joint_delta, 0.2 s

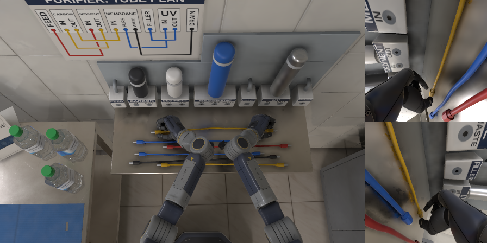R joints -8 35 -19 50 -49 -70 26, 623 -226 22, -3 -75 -67, 100 -7 4, 10, tips 16 29 124, 15 65 126, 6 44 74, -10 41 66, -21 39 60. L joints -13 36 -17 48 -50 -73 28, 619 195 23, -3 74 -67, -100 -7 -4, 10, tips 15 -29 124, 15 -65 125, 6 -44 74, -10 -40 66, -21 -39 59. Torso joints 698. Base. Camera 253 106 1212, 32 0 -95, 0 -100 0

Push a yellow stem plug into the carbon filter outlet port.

R499502498481496511515501t500500500i500501500m500500500r500500499l500500500 L499501499484497509514501t500500500i500500500m500500500r500500499l500500500 B500500500
